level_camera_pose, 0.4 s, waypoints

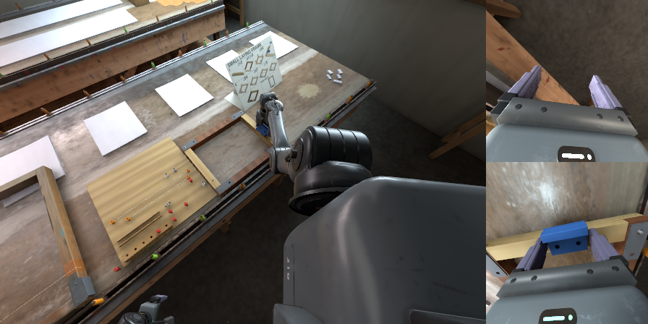R 119 819 687, 0 100 -1, 64 -1 -77, 82. L -316 870 -157, 0 100 0, -12 0 -99, 94. Base. Head -83 60. Camera 1654, 0 87 50, 100 0 0
R530705422500600499564499423082 L421718211500600500488500401094 B500500500 E500500

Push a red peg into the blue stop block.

R528702421500600500563500422042
